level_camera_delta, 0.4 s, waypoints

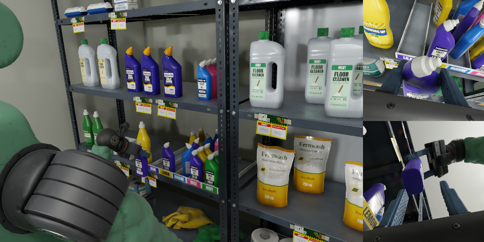R -213 643 1187, 0 -100 0, -64 0 -77, 55. L -201 509 1214, 51 59 62, 77 0 -64, 55. Base. Camera 642, -2 29 96, 100 6 0

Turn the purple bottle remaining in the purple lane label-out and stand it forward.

R500500500 L568502635500500500490 B500500500
